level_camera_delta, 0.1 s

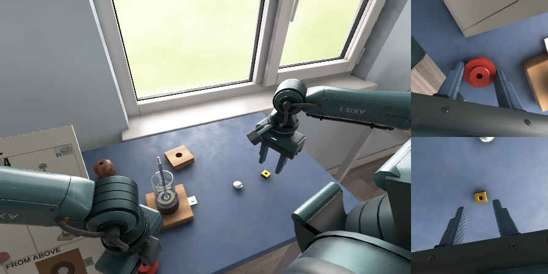R 182 415 382, 1 100 0, -68 1 73, 42. L -121 447 144, 0 100 0, 37 0 93, 47. Base. Head -35 40. Camera 467, 0 64 77, 100 0 0

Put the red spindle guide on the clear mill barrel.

L500493501500499500489
